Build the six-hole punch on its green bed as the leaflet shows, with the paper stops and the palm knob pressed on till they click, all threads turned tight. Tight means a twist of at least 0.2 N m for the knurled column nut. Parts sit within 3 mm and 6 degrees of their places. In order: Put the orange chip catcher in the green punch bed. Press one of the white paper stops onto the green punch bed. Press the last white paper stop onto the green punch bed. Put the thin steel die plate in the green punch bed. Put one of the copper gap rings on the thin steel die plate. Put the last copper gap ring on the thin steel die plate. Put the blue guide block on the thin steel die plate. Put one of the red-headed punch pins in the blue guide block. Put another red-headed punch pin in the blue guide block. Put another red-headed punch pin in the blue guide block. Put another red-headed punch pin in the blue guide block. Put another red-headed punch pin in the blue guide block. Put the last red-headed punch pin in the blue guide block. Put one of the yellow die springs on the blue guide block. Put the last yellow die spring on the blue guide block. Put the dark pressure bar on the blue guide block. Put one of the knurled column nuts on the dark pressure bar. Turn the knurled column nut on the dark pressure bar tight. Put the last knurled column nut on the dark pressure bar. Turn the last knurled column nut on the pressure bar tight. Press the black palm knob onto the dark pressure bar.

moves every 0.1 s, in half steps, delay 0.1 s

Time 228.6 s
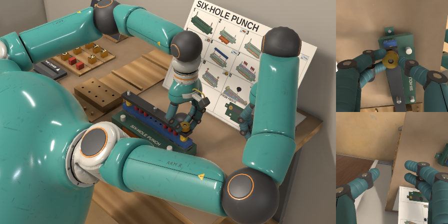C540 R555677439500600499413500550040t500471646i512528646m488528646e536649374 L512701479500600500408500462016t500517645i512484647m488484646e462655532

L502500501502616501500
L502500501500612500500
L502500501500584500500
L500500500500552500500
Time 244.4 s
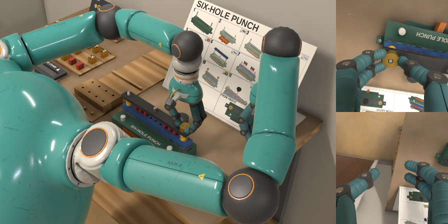C540 R556677439500600499413500550040t500471646i512528646m488528646e536649374 L512702479499600500416499555017t500517645i512483646m488484646e462657532

L500496497500472500500t500502500i500499500m500499500
L500498497500450500500t500503500i500497500m500498500e498488499
L498500499500420500500m500497499
L500500500500396500500t500502500i500497500
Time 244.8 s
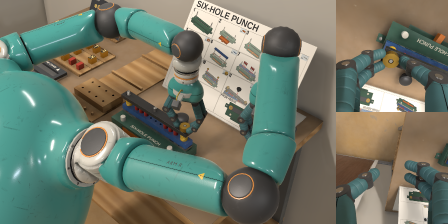C540 R555677439500600499413500550040t500471646i512528646m488528646e536648374 L512701479499600500402499521023t500520645i512481646m488481647e462655532

L500500500500384500500
L500500500500384500500
L501500498500382500500
L501500498500382500500
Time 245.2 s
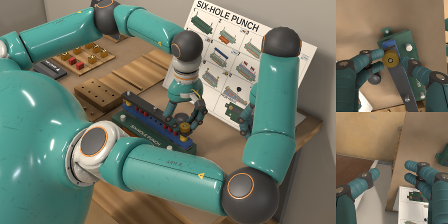C540 R555677439500600499413500550040t500471646i512528646m488528646e536648374 L512701479499600500414499449025t500522645i512479646m488480646e462654532

L501500498500382500500t500501500i500499500m500499501
L502500501500384500500e497482498
L502500501500384500500
L500500500500384500500
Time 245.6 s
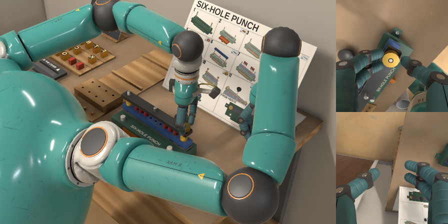C540 R555677439500600499413500550040t500471646i512528646m488528646e536649374 L513701478499600500494500400027t500522645i512479646m488478647e461650532

L501498498500382500500
L502500501500384500500
L502500501501382498500
L502500501500382500500e492476497
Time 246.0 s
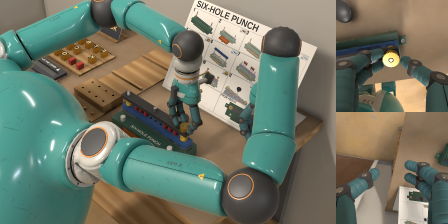C540 R555677439500600499413500550040t500471646i512528646m488528646e536649374 L513701478500600500565500424027t500523645i512478646m488478647e460648531

L500500503500384500500
L499500502500384500500
L500500500500382500500
L500500500500384500500
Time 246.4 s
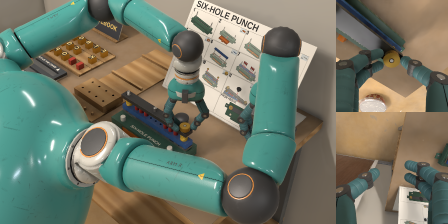C540 R555677439500600499413500550040t500471646i512528646m488528646e536649374 L513701479500600500600500500027t500523645i512478646m488478647e459643530

L499500502500382500500
L499500502500382500500
L499500502500384500500e488468489
L499500502500384500500
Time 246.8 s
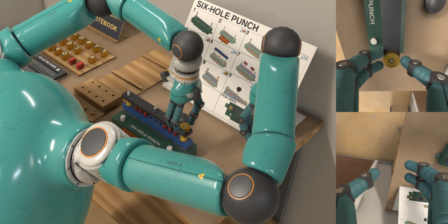C540 R555677439500600499413500550040t500471646i512528646m488528646e536649374 L513701479499600500556500583027t500523645i512478646m488478647e457636528

L500498500500384500500
L498498499500384500500
L498500499500382500500
L498500499500390500500
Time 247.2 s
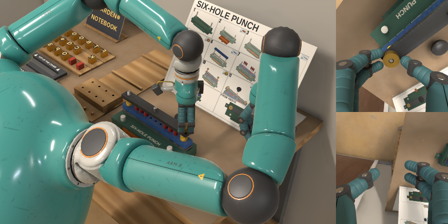C540 R555677439500600499413500550040t500471646i512528646m488528646e536649374 L512701479499600500473499596027t500523645i512478646m488478647e455631525

L500500500498416499500
L499500502500448500500
L499500502500476500500
L500500500500492500500
